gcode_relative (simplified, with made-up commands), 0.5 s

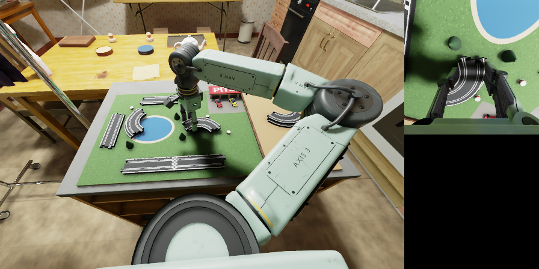R 645 11 882, 0 0 -100, 90 43 0, 53. Base. Head -4 52. Camera 231 -5 1329, 61 -4 -79, -7 -100 0

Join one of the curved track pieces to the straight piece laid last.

G91 G1 X76.2 Y11.3 Z30.5 A-0.1 B0.1 C-15.4 S47.3
